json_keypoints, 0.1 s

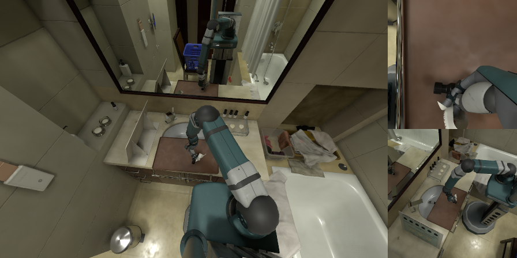R 386 211 832, -56 -57 -60, 34 50 -80, 0, tips 15 68 116, 22 51 122, 4 47 121. Base. Head 8 55. Camera 11 183 1755, 57 8 -82, 14 -99 0
{"arm": {"points": [454.0, 278.8, 903.7, 382.9, 205.6, 839.8, 389.8, 215.5, 823.9], "thumb": [14.9, 68.1, 115.6], "index": [22.0, 51.4, 121.9], "middle": [4.3, 47.2, 120.5]}, "base": [0.0, 0.0, 0.000], "head": [0.140, 0.959]}

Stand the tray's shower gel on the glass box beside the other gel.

{"arm": {"points": [451.5, 278.5, 899.9, 383.1, 202.0, 836.8, 389.1, 212.4, 820.9], "thumb": [18.9, 82.1, 105.7], "index": [20.0, 38.5, 115.9], "middle": [4.3, 46.2, 119.5]}, "head": [0.140, 0.957]}
